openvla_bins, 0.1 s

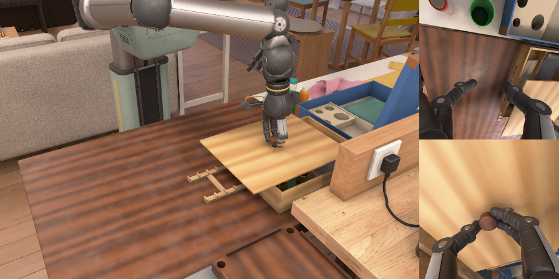R 188 -4 1041, 10 82 56, -15 -54 83, 21, tips 0 -21 144, 23 11 146, 0 18 146, -23 78 145. L 220 -219 1290, 2 93 37, 57 29 -77, 40, tips 0 30 145, 23 -102 129, 0 -28 147, -23 -103 129. Base. Camera 1505, 0 -84 -55

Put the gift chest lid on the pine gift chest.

139 124 133 128 128 128 12 128 128 128 128 128 128 128 128 128 128 128 128 128 128 128 128 128 128 82 128 128 128 128 128 128 128 128 128 128 128 128 128 128 128
